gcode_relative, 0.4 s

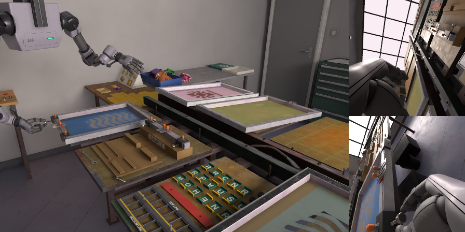R 89 -80 10, 37 93 0, 80 -31 -52, 10, tips 15 29 124, 22 64 125, 5 43 74, -11 40 66, -27 38 59. L 427 413 282, 42 53 -74, -90 36 -26, 96, tips 15 12 123, 26 -105 124, 5 -106 125, -16 -106 122, -40 -102 103. Base. Camera 1662 -883 668, -54 76 -36, 81 58 0

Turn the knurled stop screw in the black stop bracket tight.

T1 G91 G1 X2.9 Y-2.1 Z1.1 A-16.8 B-36.9 C5.2 S10.7
